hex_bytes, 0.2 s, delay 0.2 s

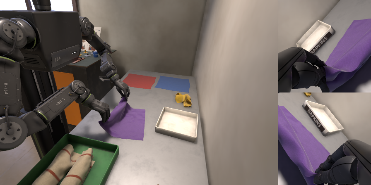R -157 486 619, 10 99 0, 99 -10 2, 0, tips 14 32 106, 19 42 106, 5 41 106, -11 39 102, -23 39 92. L -90 489 827, 7 100 -4, -88 9 47, 0, tips 16 -60 95, 18 -71 108, 4 -31 101, -10 -55 102, -24 -56 92. Base. Camera 1383, 1 48 88, 100 -3 0

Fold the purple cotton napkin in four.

82C77286C83E80A816FFF8008008008008008008008008008008008008008008008208768567BC80B7F0FFF800800800800800800800800800800800800800800800800800800
